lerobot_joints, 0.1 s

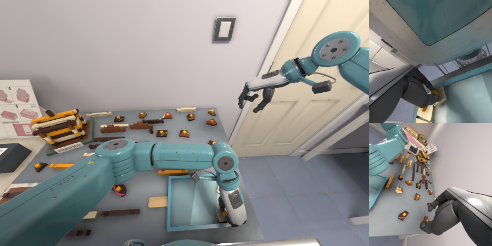R joints 86 65 -61 106 102 -73 -18, 481 -261 272, 0 0 -100, 54 84 0, 18, tips 15 24 125, 15 71 126, 6 43 74. L joints 68 -10 -92 87 94 -75 -65, 209 -146 49, 0 0 -100, 93 37 0, 2, tips 15 -34 124, 16 -59 126, 6 -44 69. Torso joints 296. Base. Head -4 46. Camera 153 -6 552, 69 -5 -72, -7 -100 0
{"right_j1.pos": 86.1, "right_j2.pos": 65.5, "right_j3.pos": -61.5, "right_j4.pos": 106.4, "right_j5.pos": 101.6, "right_j6.pos": -72.9, "right_j7.pos": -17.7, "right_grip.pos": 19, "right_thumb_x.pos": 15.2, "right_thumb_y.pos": 23.6, "right_thumb_z.pos": 124.6, "right_index_x.pos": 14.7, "right_index_y.pos": 70.8, "right_index_z.pos": 126.0, "right_middle_x.pos": 6.2, "right_middle_y.pos": 43.2, "right_middle_z.pos": 73.8, "left_j1.pos": 68.0, "left_j2.pos": -10.4, "left_j3.pos": -91.8, "left_j4.pos": 86.7, "left_j5.pos": 93.8, "left_j6.pos": -74.9, "left_j7.pos": -65.1, "left_grip.pos": 2, "left_thumb_x.pos": 15.4, "left_thumb_y.pos": -34.0, "left_thumb_z.pos": 124.4, "left_index_x.pos": 15.8, "left_index_y.pos": -59.0, "left_index_z.pos": 125.6, "left_middle_x.pos": 6.4, "left_middle_y.pos": -43.7, "left_middle_z.pos": 68.5, "t1.pos": 295.7, "forward.pos": 0.0, "left.pos": 0.0, "turn_left.pos": 0.0, "pan.pos": -4.0, "tilt.pos": 46.3}

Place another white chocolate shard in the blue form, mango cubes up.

{"right_j1.pos": 86.1, "right_j2.pos": 65.5, "right_j3.pos": -61.5, "right_j4.pos": 106.4, "right_j5.pos": 101.6, "right_j6.pos": -72.9, "right_j7.pos": -17.7, "right_grip.pos": 19, "right_thumb_x.pos": 14.9, "right_thumb_y.pos": 22.9, "right_thumb_z.pos": 124.7, "right_index_x.pos": 14.6, "right_index_y.pos": 70.5, "right_index_z.pos": 125.9, "right_middle_x.pos": 6.4, "right_middle_y.pos": 43.3, "right_middle_z.pos": 73.8, "left_j1.pos": 67.5, "left_j2.pos": -10.9, "left_j3.pos": -92.3, "left_j4.pos": 85.8, "left_j5.pos": 93.4, "left_j6.pos": -74.6, "left_j7.pos": -65.5, "left_grip.pos": 0, "left_thumb_x.pos": 15.3, "left_thumb_y.pos": -39.5, "left_thumb_z.pos": 123.7, "left_index_x.pos": 15.8, "left_index_y.pos": -53.8, "left_index_z.pos": 124.8, "left_middle_x.pos": 6.3, "left_middle_y.pos": -43.7, "left_middle_z.pos": 68.3, "t1.pos": 295.7, "forward.pos": -0.2, "left.pos": -0.1, "turn_left.pos": 0.0, "pan.pos": -4.0, "tilt.pos": 46.3}
